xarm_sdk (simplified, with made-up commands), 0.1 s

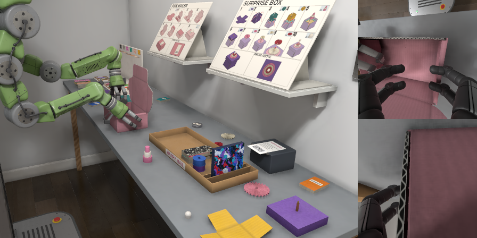R 526 -131 36, 74 -3 -67, 5 100 1, 25, tips 18 -20 128, 18 21 128, -18 14 128, -18 -20 128. L 509 50 79, 0 -28 -96, 6 96 -28, 44, tips 18 30 129, 18 -31 130, -18 -31 131, -18 31 130. Base. Camera -4 -1423 533, 48 81 -33, 86 -51 1
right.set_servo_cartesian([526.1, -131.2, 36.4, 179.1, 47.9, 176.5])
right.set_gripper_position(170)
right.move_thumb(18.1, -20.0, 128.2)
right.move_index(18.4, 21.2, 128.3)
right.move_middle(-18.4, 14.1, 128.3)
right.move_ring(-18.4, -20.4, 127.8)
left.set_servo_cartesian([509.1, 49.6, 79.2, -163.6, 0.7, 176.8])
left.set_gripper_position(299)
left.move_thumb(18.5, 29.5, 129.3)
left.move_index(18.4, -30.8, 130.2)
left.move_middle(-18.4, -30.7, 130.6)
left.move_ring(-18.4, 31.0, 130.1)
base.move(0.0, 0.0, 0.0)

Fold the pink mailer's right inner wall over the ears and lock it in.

right.set_servo_cartesian([526.6, -131.2, 34.5, 180.0, 48.0, 177.1])
right.set_gripper_position(94)
right.move_thumb(18.1, -14.9, 127.3)
right.move_index(18.4, 13.7, 126.3)
right.move_middle(-18.4, 5.0, 125.3)
right.move_ring(-18.4, -13.8, 125.9)
left.set_servo_cartesian([507.6, 48.8, 69.9, -162.4, 0.8, 176.7])
left.set_gripper_position(331)
left.move_thumb(18.5, 34.1, 132.5)
left.move_index(18.4, -30.9, 130.1)
left.move_middle(-18.4, -30.8, 130.5)
left.move_ring(-18.4, 30.9, 130.5)
